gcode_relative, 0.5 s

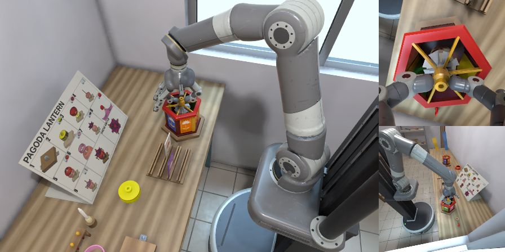R 524 -160 155, 0 0 -100, 90 44 0, 19, tips 0 -23 157, 30 102 172, 0 19 159, -30 103 173. Base. Camera 190 511 970, 25 -55 -79, -92 -38 -2

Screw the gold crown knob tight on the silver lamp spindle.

G91 G1 X0.4 Y-2.3 Z0.0 A-0.1 B0.1 C-54.4 S4.3
M100 (index) 0.0 -3.9 3.0
M100 (ring) 0.0 -0.9 -0.2
